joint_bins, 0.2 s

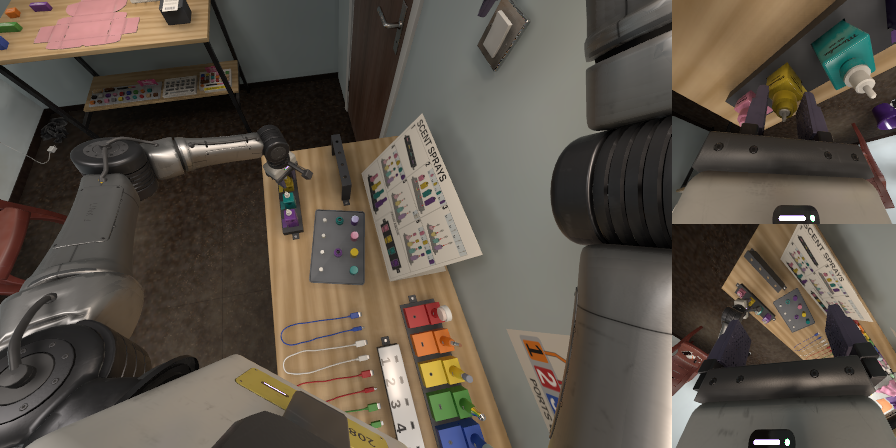R joints 106 -6 -62 41 75 -107 47, 641 44 591, 22 10 -97, 0 -99 -10, 94. L joints 66 52 -92 86 76 -69 -68, 532 354 83, 0 0 -100, -97 25 0, 36. Torso joints 387. Base. Head 24 69. Camera 211 23 750, 33 15 -93, 40 -91 0

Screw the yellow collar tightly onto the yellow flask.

128 128 128 127 128 128 128 255 127 128 130 128 128 127 195 114 128 128 128 128 128 128
